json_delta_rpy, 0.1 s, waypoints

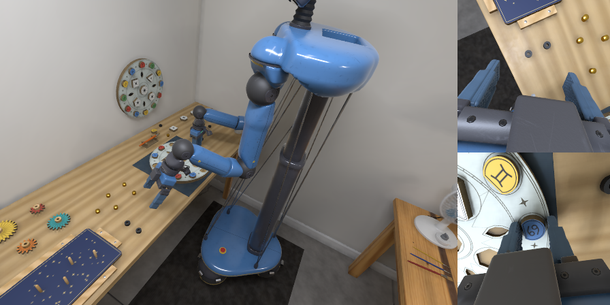R 420 -73 34, 0 0 -100, -17 -99 0, 39. L 356 487 187, 36 38 -85, 72 -70 0, 94. Base. Camera -11 982 880, 17 -78 -61, -94 -32 15

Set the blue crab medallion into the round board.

{"right": {"position": {"x": 0.0, "y": -0.1, "z": -0.1}, "rotation": {"roll": -0.3, "pitch": 0.1, "yaw": 0.0}, "grip": 0.51}, "left": {"position": {"x": 0.2, "y": -0.4, "z": 0.1}, "rotation": {"roll": 0.1, "pitch": 0.1, "yaw": -0.1}}, "base": {"forward": 0.0, "left": 0.7, "turn_left": 0.0}}
